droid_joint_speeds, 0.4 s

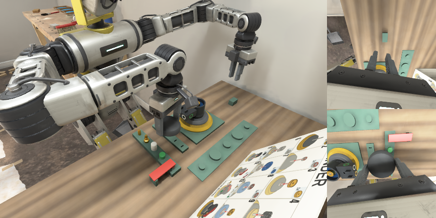R joints 96 26 -88 104 -83 94 -102, 402 -61 915, -1 -1 -100, -1 -100 1, 73. L joints 113 61 -109 96 101 -91 -81, 453 334 932, 0 0 -100, 91 -41 0, 23. Torso joints 320. Base. Camera 639 -371 1289, -50 60 -63, 78 63 -1

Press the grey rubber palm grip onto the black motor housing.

[-0.01, -0.74, 0.02, -0.53, -0.03, -0.01, -0.20, 0.36, 0.00, 0.00, 0.00, 0.00, 0.00, 0.00, 0.00, 0.79, 0.000, 0.000, 0.000, 0.000]
